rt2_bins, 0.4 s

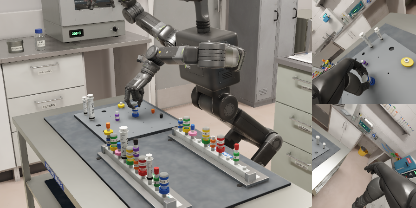R 370 -396 1272, 0 0 -100, 100 0 0, 96, tips 15 -12 123, 21 106 124, 4 106 125, -13 107 122, -28 104 102. L 470 119 926, 1 3 -100, -100 -8 -2, 15, tips 15 -32 124, 24 -62 125, 7 -62 125, -10 -43 56, -22 -42 51. Base. Camera 1241 1654 1534, -46 -82 -33, -87 50 -2

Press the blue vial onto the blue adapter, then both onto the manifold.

0 128 128 128 128 128 128 0 128 128 128 128 128 128 128 128 128 128 128 128 128 128 128 127 131 146 128 128 128 254 128 131 130 128 127 128 128 127 128 128 128 127 128 128 128 128 128 128
